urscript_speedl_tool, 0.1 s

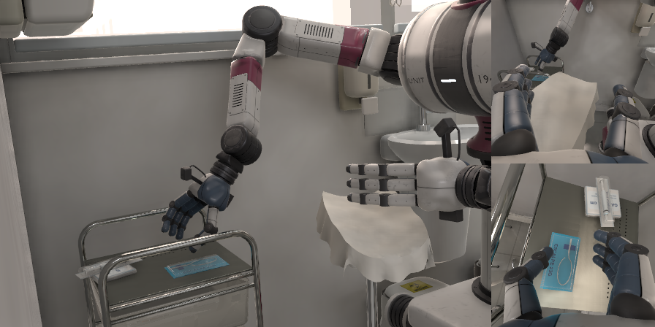R -158 340 1044, -59 77 -26, -61 -21 77, 64, tips 0 -42 145, 23 40 146, 0 40 146, -23 40 147. L 225 193 819, -50 7 86, 87 6 50, 126, tips 0 76 145, 23 -74 147, 0 -74 147, -23 -74 147. Camera 1092, -1 18 98, 100 8 0

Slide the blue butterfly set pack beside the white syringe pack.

speedl(in_tool([-0.005, -0.010, 0.057, 0.00, 0.00, 0.00]), a=5) # right
rq_move(124) # right
set_thumb([0.000, 0.000, 0.000]) # right
set_index([0.000, 0.000, 0.000]) # right
set_middle([0.000, 0.000, 0.000]) # right
set_ring([0.000, 0.000, 0.000]) # right
speedl(in_tool([0.000, 0.000, 0.000, 0.00, 0.00, 0.00]), a=5) # left
rq_move(0) # left
set_thumb([0.000, 0.000, 0.000]) # left
set_index([0.000, 0.000, 0.000]) # left
set_middle([0.000, 0.000, 0.000]) # left
set_ring([0.000, 0.000, 0.000]) # left
